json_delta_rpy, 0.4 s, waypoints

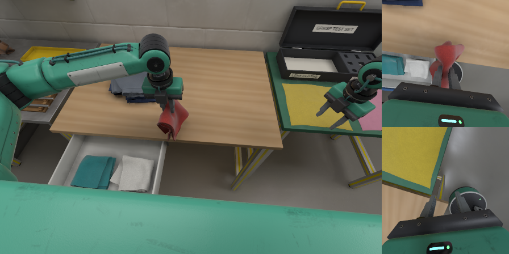R 519 -430 932, 1 1 -100, -87 -50 -1, 50. L 497 113 961, 0 -5 -100, -1 -100 5, 16. Base. Head 5 57. Camera 125 5 1437, 54 5 -84, 9 -100 0

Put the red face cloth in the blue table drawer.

{"right": {"position": {"x": 0.1, "y": 0.2, "z": 0.1}}, "left": {"position": {"x": -83.3, "y": 130.1, "z": -3.5}, "rotation": {"roll": -2.1, "pitch": -0.1, "yaw": 0.2}, "grip": 0.08}, "base": {"forward": -0.1, "left": 0.0, "turn_left": 0.0}}
